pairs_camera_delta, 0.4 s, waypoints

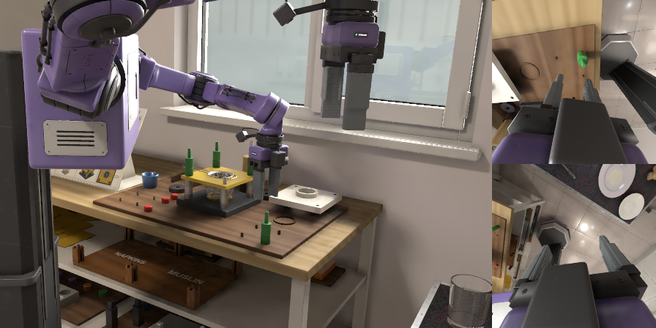R 133 -68 692, -4 97 24, 12 24 -96, 94. L 51 73 1272, -5 97 25, -76 12 -64, 40. Base. Camera 515, 4 -97 -24

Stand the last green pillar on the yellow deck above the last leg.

R: position x=+0 y=+0 z=+0 | L: position x=+3 y=+23 z=-26 rotation rx=-0.4 ry=+4.2 rz=+0.7 | base forward=+0 left=+0 turn_left=+0.0
